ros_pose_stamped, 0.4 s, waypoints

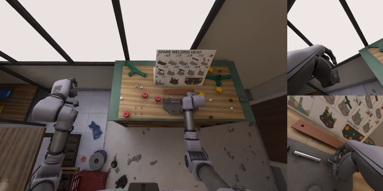R 482 -336 42, -18 0 -98, 95 -27 -18, 0, tips 16 36 109, 22 55 110, 5 45 64, -12 42 57, -28 40 52. L 470 380 311, 33 7 -94, -92 -19 -34, 4, tips 15 -32 108, 22 -60 109, 5 -44 74, -11 -40 66, -27 -38 59. Base. Head 0 69. Camera 216 0 854, 36 0 -93, 0 -100 0
right_pose: {position: {x: 0.4819, y: -0.3362, z: 0.0415}, orientation: {x: -0.794, y: -0.602, z: 0.071, w: 0.057}}
right_gripper: {position: 0.0000}
right_thumb: {thumb_x: 0.0156, thumb_y: 0.0358, thumb_z: 0.1087}
right_index: {index_x: 0.0216, index_y: 0.0548, index_z: 0.1096}
right_middle: {middle_x: 0.0050, middle_y: 0.0448, middle_z: 0.0641}
right_ring: {ring_x: -0.0117, ring_y: 0.0419, ring_z: 0.0571}
right_little: {little_x: -0.0276, little_y: 0.0398, little_z: 0.0523}
left_pose: {position: {x: 0.4701, y: 0.3797, z: 0.3111}, orientation: {x: -0.763, y: 0.622, z: -0.109, w: 0.134}}
left_gripper: {position: 0.0043}
left_thumb: {thumb_x: 0.0151, thumb_y: -0.0325, thumb_z: 0.1080}
left_index: {index_x: 0.0221, index_y: -0.0599, index_z: 0.1094}
left_middle: {middle_x: 0.0050, middle_y: -0.0436, middle_z: 0.0739}
left_ring: {ring_x: -0.0113, ring_y: -0.0401, ring_z: 0.0657}
left_little: {little_x: -0.0271, little_y: -0.0376, little_z: 0.0593}
base: {forward: 0.0000, left: 0.0000, turn_left: 0.000}
head: {pan: 0.002, tilt: 1.198}

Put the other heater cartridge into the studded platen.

right_pose: {position: {x: 0.4823, y: -0.3372, z: 0.0355}, orientation: {x: -0.759, y: -0.643, z: 0.091, w: 0.036}}
right_thumb: {thumb_x: 0.0169, thumb_y: 0.0401, thumb_z: 0.1071}
right_index: {index_x: 0.0216, index_y: 0.0499, index_z: 0.1067}
right_middle: {middle_x: 0.0050, middle_y: 0.0449, middle_z: 0.0642}
right_ring: {ring_x: -0.0115, ring_y: 0.0419, ring_z: 0.0571}
right_little: {little_x: -0.0275, little_y: 0.0399, little_z: 0.0523}
left_pose: {position: {x: 0.4702, y: 0.3798, z: 0.3111}, orientation: {x: -0.763, y: 0.622, z: -0.109, w: 0.134}}
left_gripper: {position: 0.0039}
left_thumb: {thumb_x: 0.0152, thumb_y: -0.0325, thumb_z: 0.1080}
left_index: {index_x: 0.0218, index_y: -0.0601, index_z: 0.1094}
left_middle: {middle_x: 0.0050, middle_y: -0.0436, middle_z: 0.0740}
left_ring: {ring_x: -0.0114, ring_y: -0.0403, ring_z: 0.0653}
left_little: {little_x: -0.0273, little_y: -0.0376, little_z: 0.0589}
base: {forward: -0.0001, left: 0.0001, turn_left: 0.000}
